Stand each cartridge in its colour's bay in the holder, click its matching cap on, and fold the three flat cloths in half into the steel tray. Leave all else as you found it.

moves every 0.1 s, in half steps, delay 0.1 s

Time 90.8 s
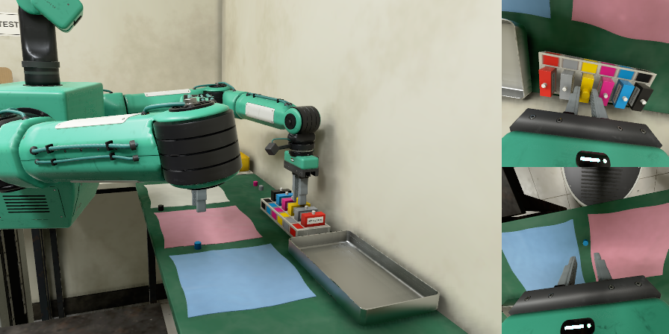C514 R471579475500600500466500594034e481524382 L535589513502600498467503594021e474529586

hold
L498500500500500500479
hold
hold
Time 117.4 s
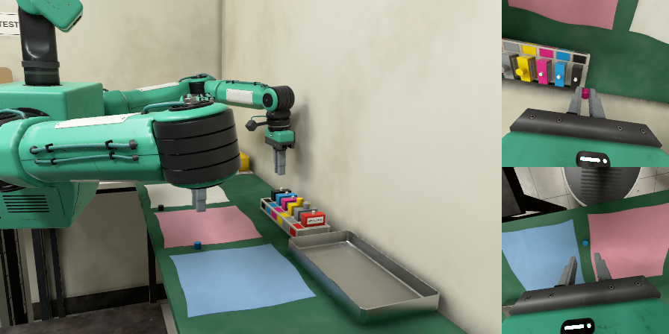C514 R471579475500600500466500594034e481524382 L525579542506600501467502594015e459524611

L527498405e550498425
L523508417e541506433
L518516434e533510442
L510524463498500500500
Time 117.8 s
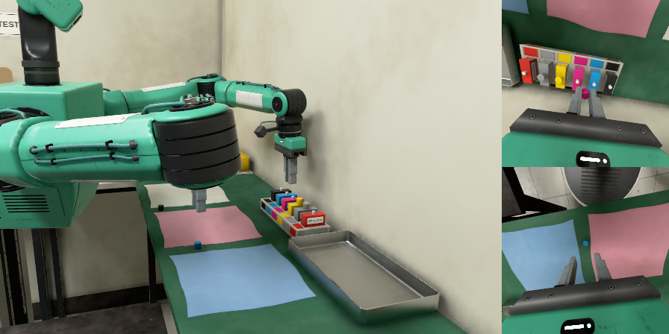C514 R471580474500600500466500594034e482524382 L531581524507600500467502594015e468524597

L502526488
L498522500
L498514502
hold
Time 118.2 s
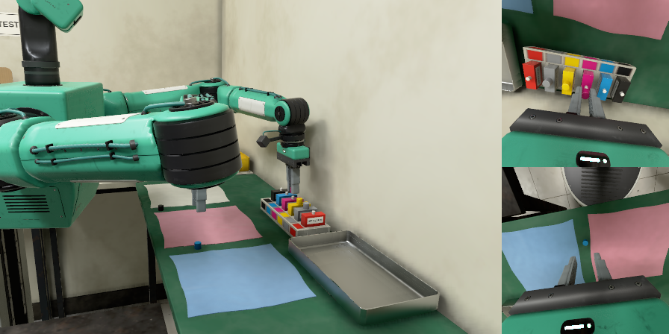C514 R471579475500600500466500594034e481524382 L531586522507600499467503594015e469527596

hold
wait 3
L497500504
hold
hold
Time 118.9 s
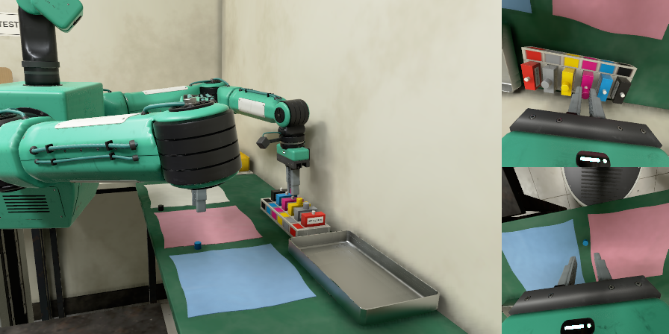C514 R471579475500600500466500594034e481524382 L531586523507600499467503594015e469527596

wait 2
L496498499
L496500497
L498502498
L498504500
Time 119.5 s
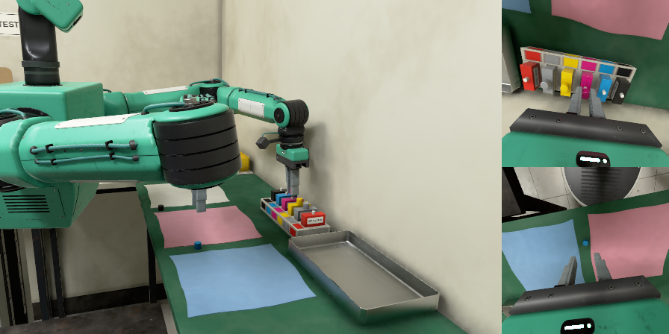C514 R471579475500600500466500594034e481524382 L531587523507600499467503594015e469527596

L498504500
L498504500
L498504500
hold
